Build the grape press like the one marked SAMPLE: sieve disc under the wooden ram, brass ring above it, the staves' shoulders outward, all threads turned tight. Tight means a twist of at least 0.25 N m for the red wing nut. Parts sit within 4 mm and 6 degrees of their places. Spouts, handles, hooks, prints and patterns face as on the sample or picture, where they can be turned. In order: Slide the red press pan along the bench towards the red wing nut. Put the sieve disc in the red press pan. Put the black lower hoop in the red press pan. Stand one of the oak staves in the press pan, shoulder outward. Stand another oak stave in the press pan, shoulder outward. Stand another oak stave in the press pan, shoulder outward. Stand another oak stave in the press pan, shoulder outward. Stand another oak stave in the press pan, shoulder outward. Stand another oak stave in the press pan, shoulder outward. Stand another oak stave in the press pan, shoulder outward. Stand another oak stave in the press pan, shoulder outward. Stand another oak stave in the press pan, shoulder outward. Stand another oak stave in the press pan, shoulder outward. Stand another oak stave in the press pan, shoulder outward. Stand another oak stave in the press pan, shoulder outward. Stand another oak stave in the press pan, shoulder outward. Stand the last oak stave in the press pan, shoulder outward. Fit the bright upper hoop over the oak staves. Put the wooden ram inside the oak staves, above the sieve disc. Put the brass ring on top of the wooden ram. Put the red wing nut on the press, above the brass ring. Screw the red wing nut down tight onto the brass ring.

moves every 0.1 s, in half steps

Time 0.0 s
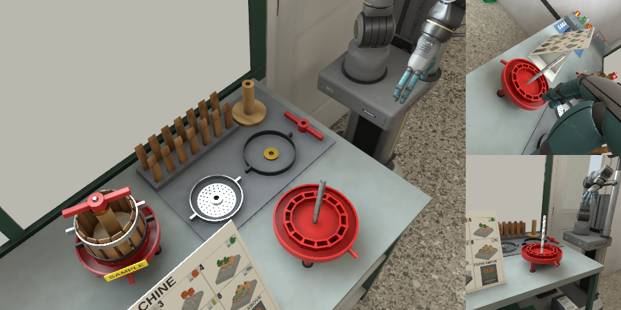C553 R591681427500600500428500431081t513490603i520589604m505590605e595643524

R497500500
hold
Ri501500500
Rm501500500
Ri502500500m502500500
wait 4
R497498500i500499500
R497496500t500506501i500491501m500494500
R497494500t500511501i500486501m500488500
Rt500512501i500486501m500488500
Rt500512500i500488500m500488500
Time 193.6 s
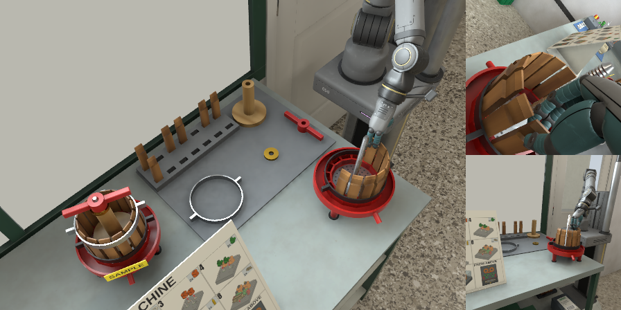C553 R575716415500600501436501423007t512527604i520547605m505547605e591631506

R493438504t500491500i500511500m500512500
R471428525496510496500t501493500i500510500m500511500
R442440546492522491500i500507500
R412466570486538488500e509512571
R390486576482548484500i500502500e498512565
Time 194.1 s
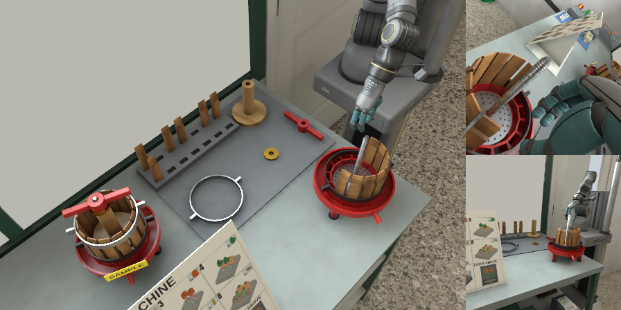C553 R565704423505600495425500433026t513520604i520558605m505559605e594633517

R371502567479554484500e490508539
R354508550478556485500
R342512528479552490500
R338514512479548492500
R337518500479546495500
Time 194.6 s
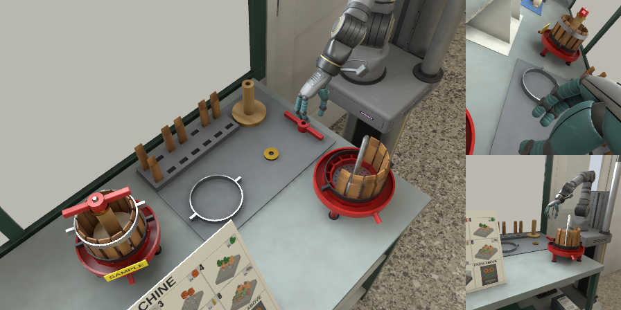C553 R534706430510597476406501466027t513520604i520559605m505559605e591632517

R336518493479546495500
R338518488477548497500
R338518485476548498500
R338518485474550502500
R339518484476550504500
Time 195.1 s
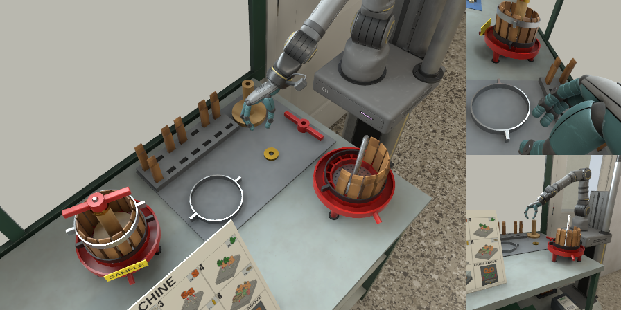C553 R500709427500591458400501501027t513520604i520559605m505559605e580632497

R339518484476550506500e422534411
R339518484476550506500e416544417
R339520484474550508500
R341520483474550508500
R342520481476550512500e417580421
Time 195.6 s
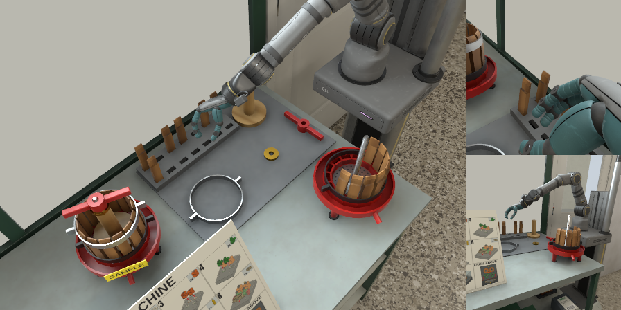C553 R465713423479582446407501537027t513520604i520559605m505559605e563641479

R344520480477550513500
R345524479478550515500
R352530480480548514500
R382542485481546515500
R418552489484540515500
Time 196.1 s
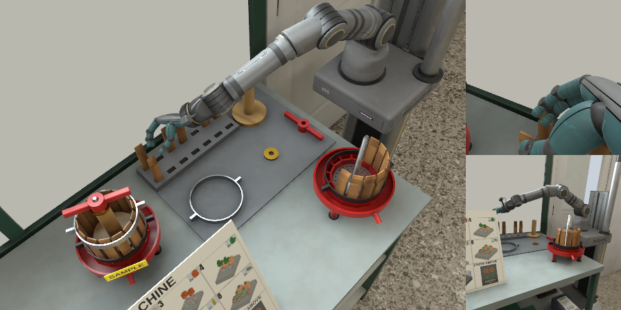C553 R434718419453571447426500567027t513520604i520559605m505559605e544665466

R459542492490526512500
hold
R497506497497504503500
hold
hold
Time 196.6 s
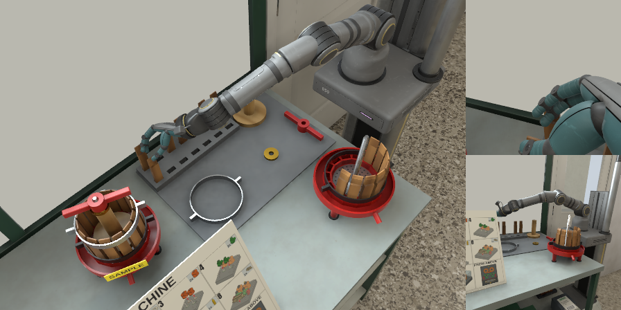C553 R430722418445567449432500573027t513520604i520559605m505559605e541675463

hold
R499500501
R499508501t500505500i500496500m500495500
R499522501
R500534500t500505500m500495500
R500540500t500504500i500496500m500495500
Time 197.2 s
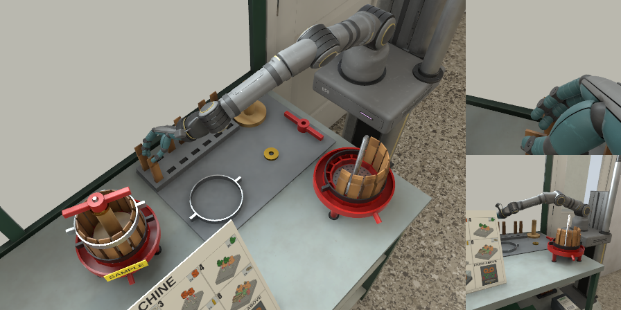C553 R430726418445567449432500573017t513525604i520555605m505554605e541677462

R501534499501498499500t500504500m500495500
R500522500t500504500i500496500m500495500
Rt500504500i500496500m500495500
Rt500504500i500496500m500495500
Rt500504500i500496500m500494500
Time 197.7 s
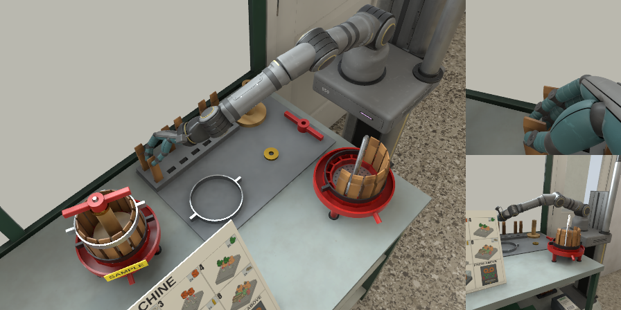C553 R430730418446567449431500573006t513530605i520550605m505546606e540679462

Rt499505500i500496500m500497500
Rt499500500i500496500m500500499
Ri500496500
Rt500504499i499500500m500497499
Rt501509497i499499499m499495498
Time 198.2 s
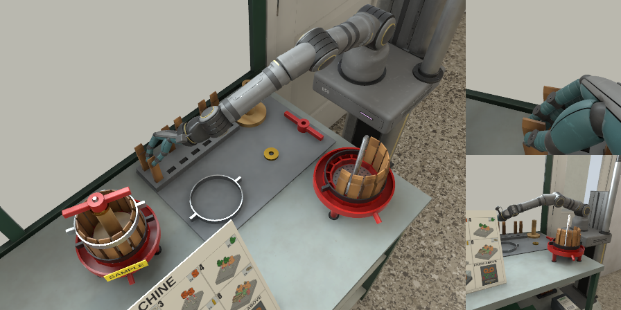C553 R430730418446567449431500573003t513530605i520546605m506546606e540679462

Rt501513496i499498499m499493498
Rt501514495i499495498m499493497
R501498501t501513496
hold
hold
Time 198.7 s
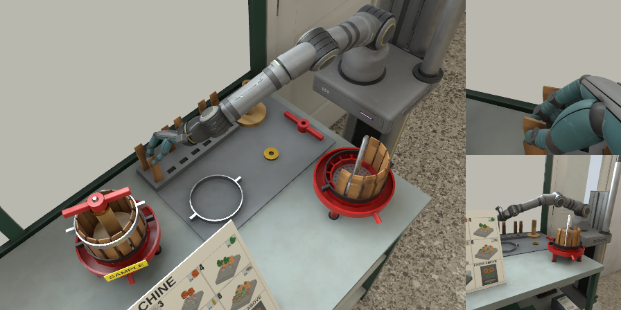C553 R431730418446567449431500573002t513532605i520546605m505545606e540679462

R501500501
hold
hold
R500478503499502501500
R500456503
R500428503
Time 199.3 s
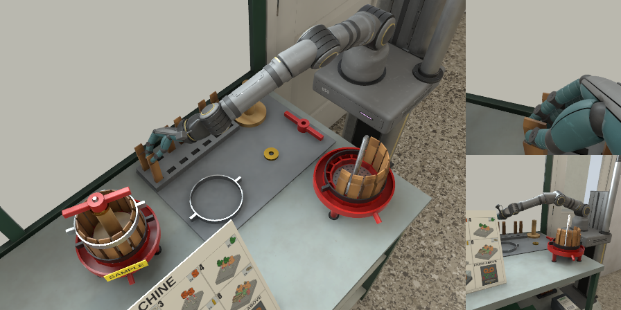C553 R431726419445567449432500573001t513532605i520546605m505545606e541677462

R507416502500498500500
R535416502500482500500
R574428502500464500500
R616448503500446500500
R644464504500434500500
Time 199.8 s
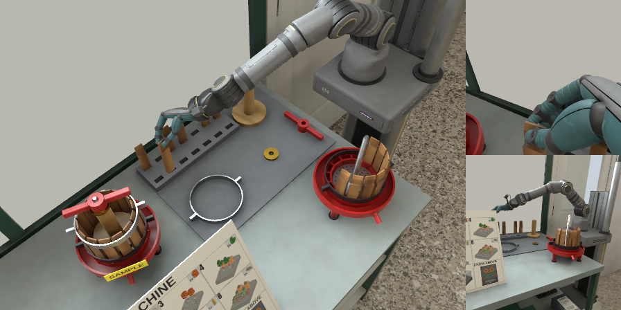C553 R444711419457566439418499557001t513532605i520546605m505545606e550658467

R656474504501428499500
R658478505500426497500
R657478503500426497500
R658480502500426497500
R658480499501424499500
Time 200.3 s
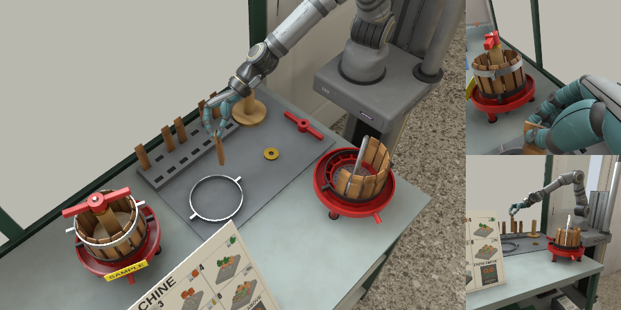C553 R479705419495567426400500507001t513532605i520546605m505545606e567638483

R658480499501424499500
R656478499500424500500
R656478499500424500500
R654476497501424499500t500512496
R653476496501424499500
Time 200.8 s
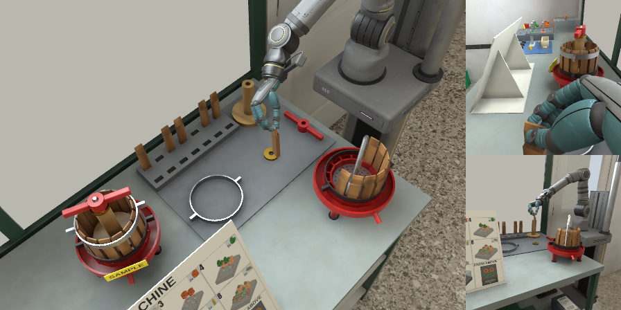C553 R515700419534567434412499453001t513532605i520546605m505545606e578632498

R654476494501426499500
R654476494501426499500
R656476493501424499500
R653478493501424499500
R643488491500428500500
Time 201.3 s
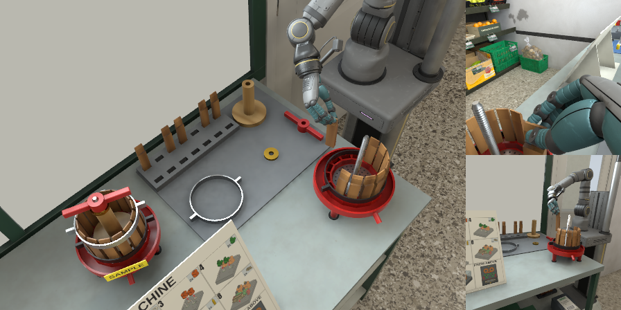C553 R549696419564567462449500414001t513532605i520546605m505545606e584631505

R626504491500438500500
R589532493500458500500
R553552494
R521548496
hold
